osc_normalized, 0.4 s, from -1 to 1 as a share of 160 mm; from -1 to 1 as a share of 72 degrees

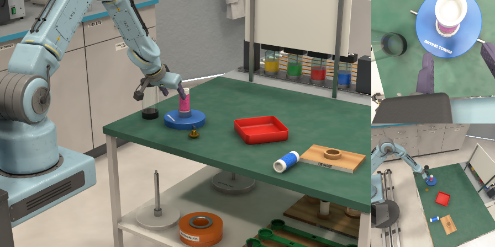R 668 56 119, 56 2 -83, 5 -100 1, 59. Base. Camera -799 -1170 762, 73 57 -37, 61 -79 -2

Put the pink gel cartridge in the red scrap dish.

[0.222, -0.033, -0.107, 0.000, 0.000, 0.000, -0.65, 0.000, 0.000, 0.000]
